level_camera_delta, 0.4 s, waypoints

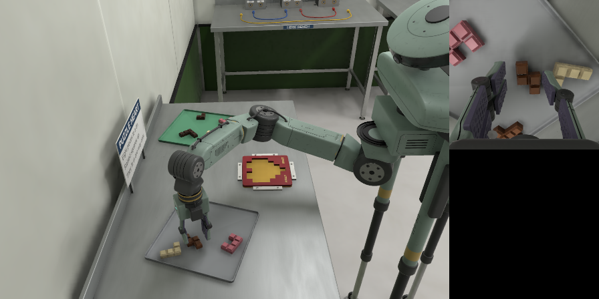R -121 804 725, 0 100 0, -92 0 -38, 49. Base. Camera 1712, -3 58 82, 100 5 0

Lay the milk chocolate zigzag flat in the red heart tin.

R466503536499492503500 B500500500
